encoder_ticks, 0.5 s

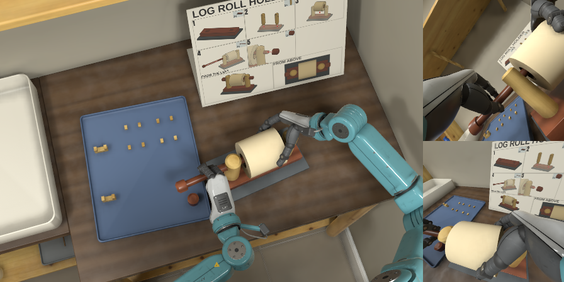R joints 22 48 -14 99 74 -65 40, 486 -271 120, -14 71 -69, 95 -11 -30, 84, tips 10 -9 123, 22 90 127, 3 91 128. L joints 40 0 -81 90 -47 -78 77, 488 -100 122, 71 -2 -70, -69 15 -71, 10, tips 16 -31 127, 20 -58 126, 0 -56 123. Torso joints 350. Base. Camera 163 67 1370, 30 -16 -94, -46 -89 0
2293,2598,1893,3169,2894,1308,2506,84,10,-9,123,22,90,127,3,91,128,2500,2044,1126,3073,1513,1166,2925,10,16,-31,127,20,-58,126,0,-56,123,350,0,0,2048

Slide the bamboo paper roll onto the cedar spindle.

2293,2597,1893,3167,2896,1309,2505,70,10,4,125,21,78,127,4,83,127,2538,1997,1084,3016,1541,1142,2961,0,16,-65,114,20,-42,120,5,-43,116,351,0,0,2048
